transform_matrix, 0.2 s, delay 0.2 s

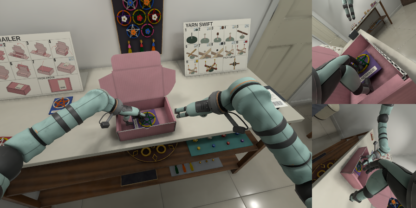R 510 -121 919, 50 1 -86, -2 100 0, 70, tips 12 -2 104, 18 81 106, 3 80 105. L 565 87 796, 2 -12 -99, -30 95 -12, 15, tips 14 -22 91, 14 -61 91, 5 -38 53. Base. Head 0 35. Camera 178 0 1317, 69 0 -72, 0 -100 0
right matrix: -0.865 -0.020 0.502 0.510 -0.019 1.000 0.007 -0.121 -0.502 -0.003 -0.865 0.919; gripper: 0.070; thumb: 0.012 -0.002 0.104; index: 0.018 0.081 0.106; middle: 0.003 0.080 0.105
left matrix: -0.955 -0.296 0.024 0.565 -0.297 0.948 -0.117 0.087 0.012 -0.119 -0.993 0.796; gripper: 0.015; thumb: 0.014 -0.022 0.091; index: 0.014 -0.061 0.091; middle: 0.005 -0.038 0.053
base: 0.000 0.000 0.000
head: -0.002 0.616

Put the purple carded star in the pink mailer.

right matrix: -0.865 -0.020 0.502 0.509 -0.019 1.000 0.007 -0.121 -0.502 -0.004 -0.865 0.919; gripper: 0.069; index: 0.018 0.081 0.105
left matrix: -0.955 -0.296 0.027 0.565 -0.298 0.948 -0.116 0.086 0.008 -0.119 -0.993 0.782; gripper: 0.014; thumb: 0.014 -0.021 0.091; index: 0.014 -0.062 0.091
